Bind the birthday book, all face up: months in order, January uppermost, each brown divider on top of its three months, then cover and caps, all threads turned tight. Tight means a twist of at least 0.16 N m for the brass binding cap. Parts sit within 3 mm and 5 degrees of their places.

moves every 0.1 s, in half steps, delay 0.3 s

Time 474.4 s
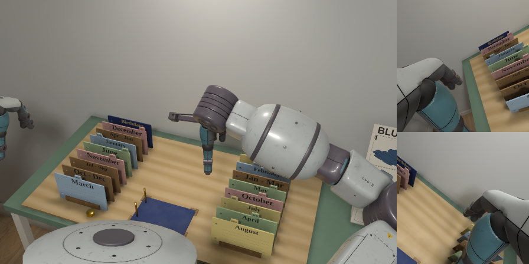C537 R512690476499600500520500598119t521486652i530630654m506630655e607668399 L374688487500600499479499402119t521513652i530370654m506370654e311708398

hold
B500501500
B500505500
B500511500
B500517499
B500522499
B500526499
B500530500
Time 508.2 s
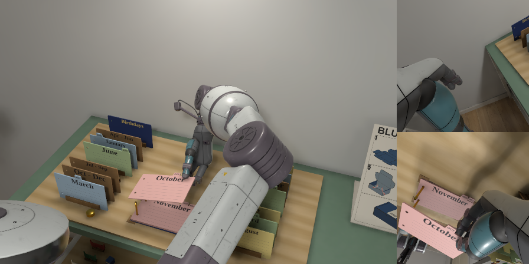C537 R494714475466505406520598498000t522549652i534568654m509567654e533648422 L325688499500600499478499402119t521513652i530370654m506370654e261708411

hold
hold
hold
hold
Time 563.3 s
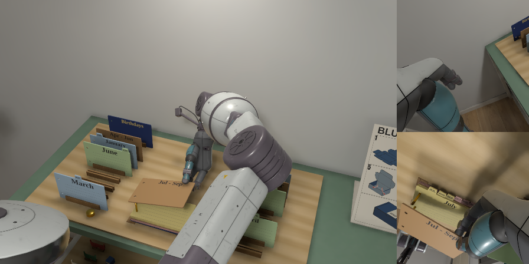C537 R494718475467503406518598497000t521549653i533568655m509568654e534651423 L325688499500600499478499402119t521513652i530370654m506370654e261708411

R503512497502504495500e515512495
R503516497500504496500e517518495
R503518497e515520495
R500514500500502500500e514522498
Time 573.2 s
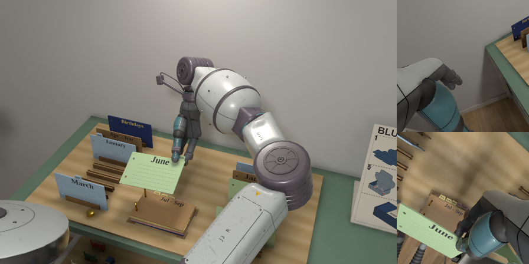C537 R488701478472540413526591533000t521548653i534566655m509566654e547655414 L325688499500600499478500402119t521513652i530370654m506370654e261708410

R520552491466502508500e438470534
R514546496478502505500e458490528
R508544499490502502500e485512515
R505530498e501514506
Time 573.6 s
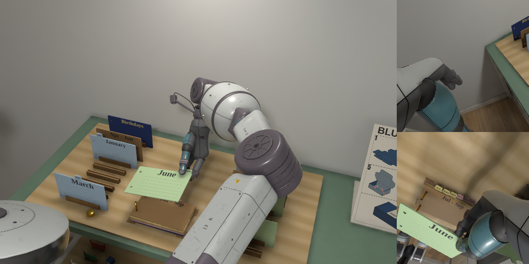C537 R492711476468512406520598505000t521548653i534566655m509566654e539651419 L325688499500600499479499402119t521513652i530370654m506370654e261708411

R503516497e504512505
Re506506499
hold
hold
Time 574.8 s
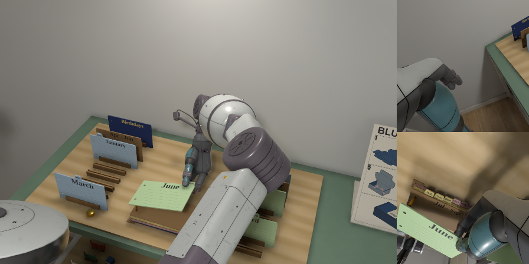C537 R494722475469504405521598497000t521548653i534566655m509566654e534653424 L325688499500600499478499402119t521513652i530370654m506370654e261708410

R498514501e510522502
R500510500
hold
hold
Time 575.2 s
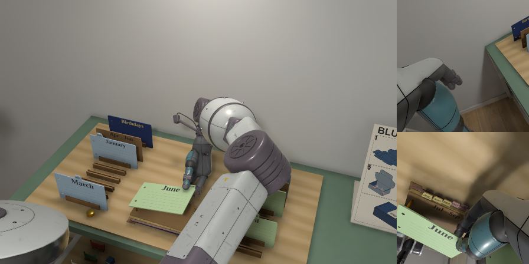C537 R494725475469504405521598497000t521548653i533566655m509567654e535655424 L325688499500600499478500402119t521513652i530370654m506370654e261708410

hold
R500510500
R500520500t500513496m500496498e508522503
R500524500e510526502
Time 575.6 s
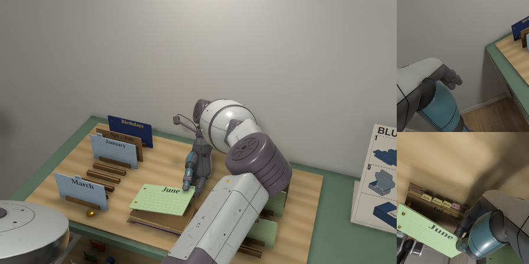C537 R494725475469504405521598497000t521548653i533566655m509567654e536657424 L325688499500600499478499402119t521513652i530370654m506370654e261708411

R501520502t500510497i499494498m500497498e508524503
R500510500t500503499i500498499m500499499
R500498500t500499500i500501500m499500500
R499492498
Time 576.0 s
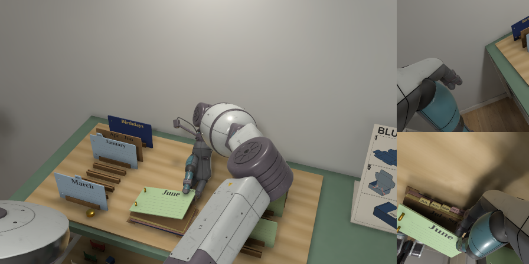C537 R494729475469504405521598497000t521548653i533566655m509567654e537661425 L325688499500600499478499402119t521513652i530370654m506370654e261708411

R499490498502500499500t500499500i499501500m500501500
R499494498512500497500i500501500
R498496496525500493500t500497500i500503500m500503500e532480468
R499496494534500492500t500494500i500508500m500507500
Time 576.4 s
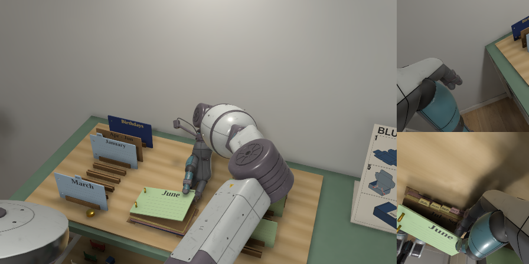C537 R494729475469504405521598497001t521546653i534567655m508568654e537662425 L325688499500600499478499402119t521513652i530370654m506370654e261708410

R500498491538500492500m500507500
R499498492539498494500t501497500i500505500m500504500
R497500493539498494500t501500500e550492449
R498502496539498494500
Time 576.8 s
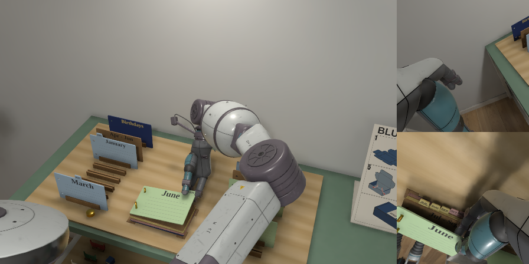C537 R494729474470523407526595515010t521542653i533572655m509573654e543658419 L325688499500600499478499402119t521513652i530370654m506370654e261708410

R506502504539498494500e545504454
R514496527539496494500e535508465
R524490544537496495500
R530458537536496493500
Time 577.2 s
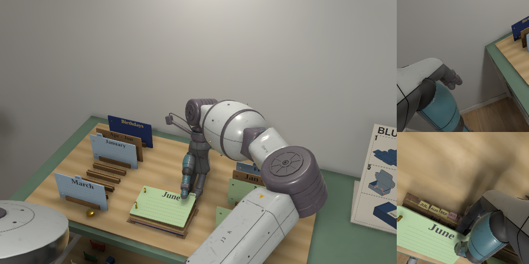C537 R494730474473549417530586542014t521541653i533575655m509576654e552654409 L325688499500600499478499402119t521513652i530370654m506370654e261708410

R531426517537498490500e536486447
R536408502539498489500e542490437
R541410499537498490500e543504439
R552424494535496489500e547520438
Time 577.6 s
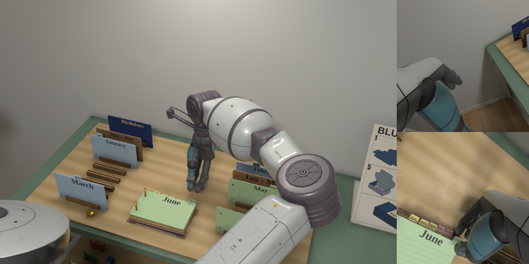C537 R499725482479571433532570564014t521541653i533575655m509575654e558654402 L325688499500600499478499402119t521513652i530370654m506370654e261708411

R567442488535496489500e553534428
R584462478535496489500e561554416
R597478468535498489500
R604490463533498490500
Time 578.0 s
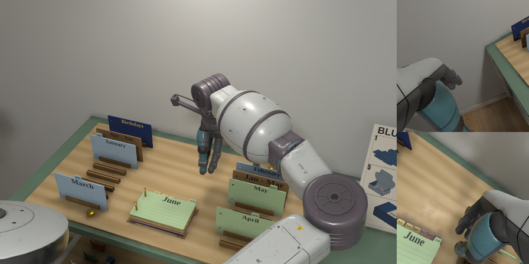C537 R509708482486588455535547581014t521541653i533575655m509575654e567654388 L325688499500600499478500402119t521513652i530370654m506370654e261708410

R603492461533498490500e550560390
R602492463533496490500
R602496463531496491500
R596508464529498491500
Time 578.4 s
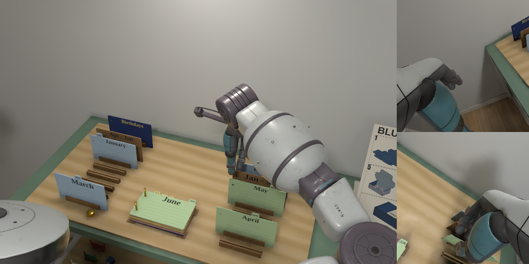C537 R530704476494598479536522591014t521541653i533575655m509575654e579665368 L325688499500600500478500402119t521513652i530370654m506370654e261708410

R584522467525498493500
R560534478517498495500
R537538486510500498500
R517526495
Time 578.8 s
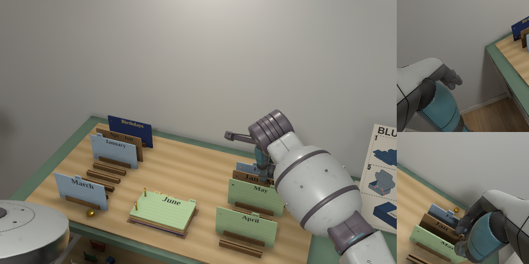C537 R551704470501600501535498594014t521541653i533575655m509575654e587677344 L325688499500600499478500402119t521513652i530370654m506370654e261708410

hold
R500500500
hold
R500504500
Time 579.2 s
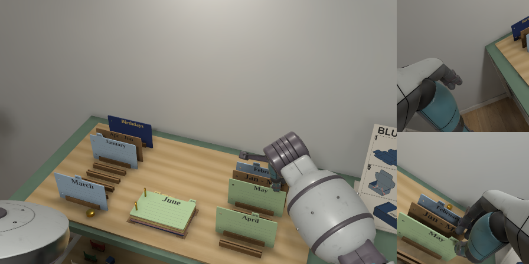C537 R559710467503600508535491593014t521541653i533575655m509575654e588683332 L325688499500600499478499402119t521513652i530370654m506370654e261708410

R498522501
R498540501
R500542500
R502530499502498499500
R500516500
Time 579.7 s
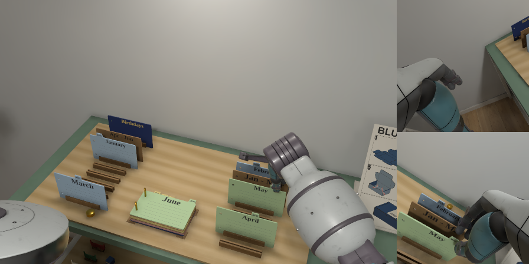C537 R558711467503600508535492593014t521541653i533575655m509575654e588683332 L325688499500600499478499402119t521513652i530370654m506370654e261708410

hold
hold
Rt500502500i500497500m500498500
Rt500505500i500494500m500495500
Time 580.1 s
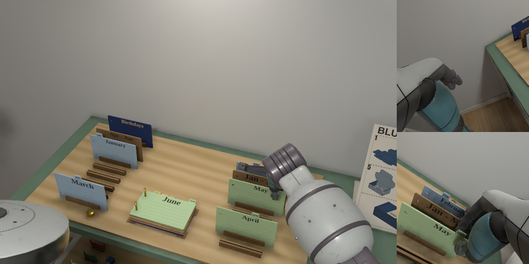C537 R558718467503600508534491594014t521541653i533575655m509575654e588685331 L325688499500600499478499402119t521513652i530370654m506370654e261708410

Rt500505500i500494500
Rt500505500i500494500m500495500
Rt500505500i500494500m500495500
R500502500t500504500m500495500
Rt500501500i500497499m501500500
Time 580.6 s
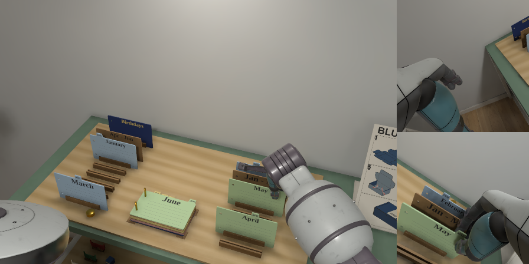C537 R558718467503600508534491594006t522544653i534570655m509571655e588685331 L325688499500600499478499402119t521513652i530370654m506370654e261708410

Rt500506498i499496498m500499499
Rt501512495i498494497m500497497
Rt501515495i498492497m499494497
Rt501513495
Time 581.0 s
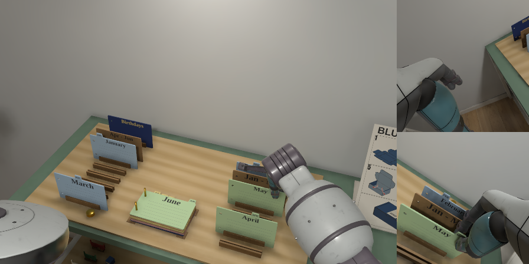C537 R558718467503600509534491594000t522546654i534567656m509567655e588685331 L325688499500600499478499402119t521513652i530370654m506370654e261708410

Rt502513496i498491497
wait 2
R500496500
R500472500
R496440502e497480512
